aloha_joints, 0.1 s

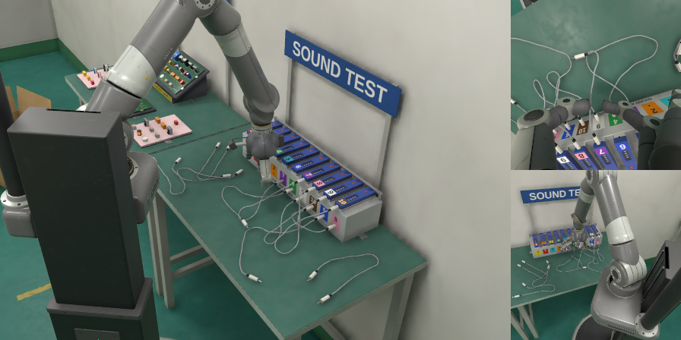R joints 43 39 -2 115 -9 29 -64, 396 -357 937, -1 -5 -100, 97 23 -2, 16, tips 0 -21 158, 30 125 157, 0 19 161, -30 125 157. Torso joints 889. Base. Camera -973 -443 1912, 82 7 -57, 9 -100 1
[0.757, 0.686, -0.042, 2.002, -0.161, 0.498, -1.114, 0.11, 0.000, -0.021, 0.158, 0.030, 0.125, 0.157, 0.000, 0.019, 0.161, -0.030, 0.125, 0.157, 0.889, 0.000, 0.000, 0.000]

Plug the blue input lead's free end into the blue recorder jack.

[0.675, 0.707, -0.073, 2.101, 0.045, 0.360, -0.794, 0.11, 0.000, -0.020, 0.158, 0.030, 0.125, 0.157, 0.000, 0.019, 0.161, -0.030, 0.125, 0.157, 0.889, 0.000, 0.000, 0.000]
